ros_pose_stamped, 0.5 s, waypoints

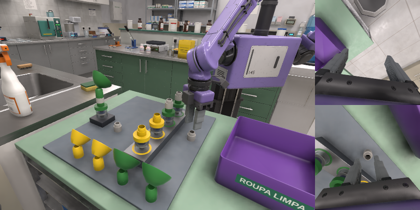R 367 -442 77, 0 0 -100, 97 26 0, 34. L 423 18 282, 0 0 -100, 0 100 0, 94. Base. Camera 810 -666 371, -88 19 -44, 20 98 4
right_pose: {position: {x: 0.3670, y: -0.4423, z: 0.0766}, orientation: {x: 0.609, y: 0.793, z: 0.001, w: 0.000}}
right_gripper: {position: 0.0345}
left_pose: {position: {x: 0.4230, y: 0.0181, z: 0.2822}, orientation: {x: 0.000, y: 1.000, z: 0.000, w: 0.000}}
left_gripper: {position: 0.0940}
base: {forward: 0.0000, left: 0.0000, turn_left: 0.000}

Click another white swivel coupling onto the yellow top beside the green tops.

right_pose: {position: {x: 0.3679, y: -0.4426, z: 0.0411}, orientation: {x: 0.609, y: 0.793, z: 0.001, w: 0.001}}
left_pose: {position: {x: 0.4233, y: 0.0180, z: 0.2822}, orientation: {x: 0.000, y: 1.000, z: 0.000, w: 0.000}}
base: {forward: 0.0001, left: 0.0000, turn_left: 0.000}
